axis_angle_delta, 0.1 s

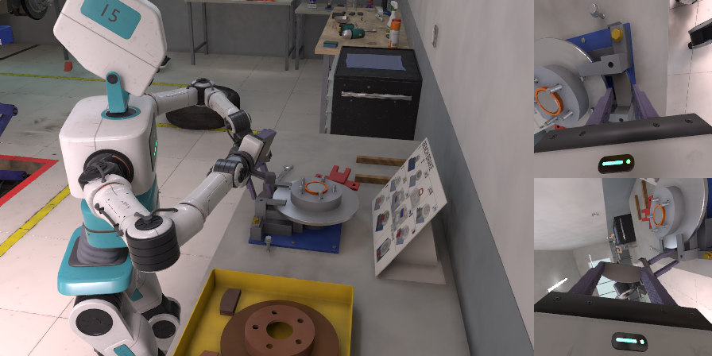R 445 -35 339, 44 88 -18, -38 1 -92, 85. L 460 134 96, 26 -9 -96, -91 31 -28, 46. Base. Camera 281 -1277 909, 12 88 -47, 99 -14 0

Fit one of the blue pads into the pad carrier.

right position: 0.0 0.0 0.1; rotation: 0.91 -0.27 -0.33 0.1; gripper: 7.5
left position: 0.0 0.1 0.2; rotation: -0.35 -0.94 0.00 9.3; gripper: 4.6
base: 0.0 0.0 0.0
